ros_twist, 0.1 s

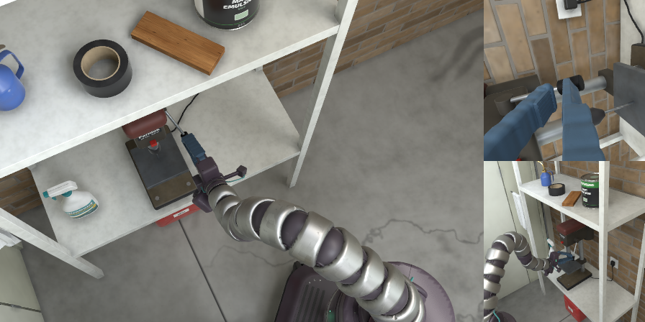R 702 -306 817, 70 -65 -31, -23 21 -95, 12. Camera 367 215 2319, 10 -32 -94, -95 -32 1

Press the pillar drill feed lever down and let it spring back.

twist: {linear: {x: 0.000, y: 0.000, z: 0.000}, angular: {x: 0.00, y: 0.00, z: 0.00}}
gripper: {position: 0.012}
